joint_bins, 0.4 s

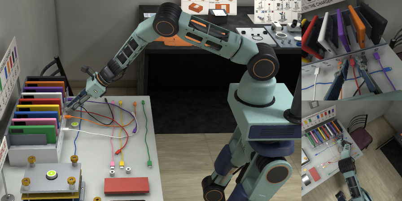R joints 8 64 -23 86 120 31 57, 734 -225 64, 71 -1 -70, 0 -100 1, 27. Torso joints 420. Base. Camera 532 1285 1041, -8 -84 -53, -100 7 4

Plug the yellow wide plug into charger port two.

129 111 125 154 125 142 115 58 128 128 128 128
